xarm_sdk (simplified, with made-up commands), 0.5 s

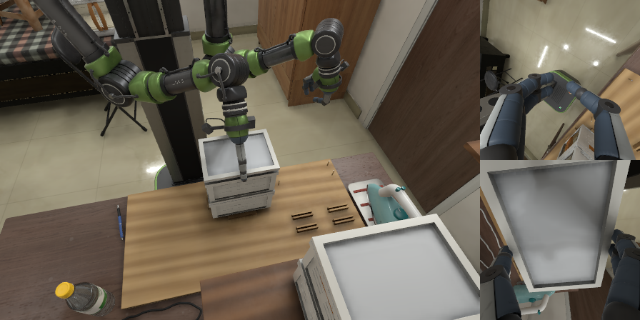R 382 201 265, -3 1 -100, -100 0 3, 126, tips 0 -82 141, 12 80 142, -12 80 143. L 185 501 262, -48 2 -88, 82 37 -44, 20, tips 0 19 145, 12 -18 146, -12 -18 146. Base. Camera 830 123 842, -59 11 -80, 20 98 -1
right.set_servo_cartesian([382.5, 200.8, 264.9, 178.5, 0.8, -90.1])
right.set_gripper_position(850)
right.move_thumb(0.0, -82.1, 141.5)
right.move_index(11.5, 80.3, 142.5)
right.move_middle(-11.5, 80.2, 143.0)
left.set_servo_cartesian([185.1, 501.5, 262.1, -153.5, -11.0, 108.9])
left.set_gripper_position(132)
left.move_thumb(0.0, 18.8, 145.1)
left.move_index(11.5, -17.9, 146.3)
left.move_middle(-11.5, -17.7, 146.3)
base.move(0.0, 0.0, 0.0)

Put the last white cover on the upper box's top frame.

right.set_servo_cartesian([382.8, 201.1, 252.0, 178.7, 0.8, -90.1])
right.move_thumb(0.0, -70.3, 146.7)
right.move_index(11.5, 71.0, 146.2)
right.move_middle(-11.5, 68.0, 147.8)
left.set_servo_cartesian([184.2, 501.3, 262.3, -153.5, -11.0, 108.9])
left.set_gripper_position(129)
left.move_thumb(0.0, 18.9, 145.0)
left.move_index(11.5, -18.0, 146.3)
left.move_middle(-11.5, -17.8, 146.2)
base.move(0.0, -0.1, 0.0)
